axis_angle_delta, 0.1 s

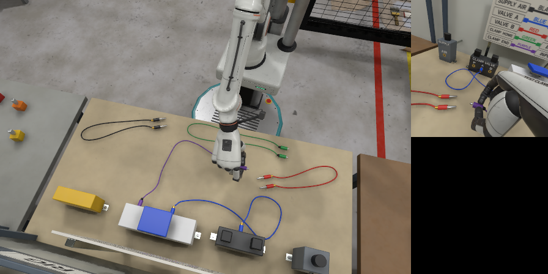R 576 137 889, -3 33 -94, 100 9 0, 0, tips 25 52 154, 26 81 156, 9 64 89, -15 61 79, -32 59 72. Base. Camera 929 129 1875, -40 -16 -90, -35 94 -1

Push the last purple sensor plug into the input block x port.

position: 0.0 -0.1 0.0; rotation: -0.95 0.28 -0.14 0.2; thumb: 0.2 1.1 -0.5; index: 0.2 -1.0 -0.5; middle: 0.0 0.0 0.0; ring: 0.0 0.0 0.0; little: 0.1 0.0 0.0
base: -0.5 -1.9 0.0
